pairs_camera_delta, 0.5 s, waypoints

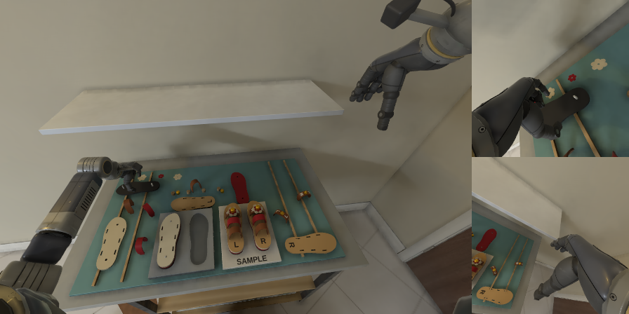R 279 -102 387, 0 73 68, 5 -68 73, 96, tips 15 -12 123, 21 106 124, 4 106 125, -13 107 122, -28 104 102. L -420 107 779, 0 74 68, 11 67 -73, 42, tips 16 -7 119, 15 -86 120, 6 -43 74, -10 -40 66, -21 -39 59. Base. Camera 669, 0 -73 -68

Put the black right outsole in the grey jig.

R: position x=+0 y=+0 z=+0 | L: position x=-2 y=+20 z=+20 rotation rx=+0.5 ry=+0.0 rz=+0.0 grip=-1 thumb thumb_x=+0 thumb_y=+0 thumb_z=+0 middle middle_x=+0 middle_y=+0 middle_z=+0 little little_x=+0 little_y=+0 little_z=+0 | base forward=+0 left=+0 turn_left=+0.0
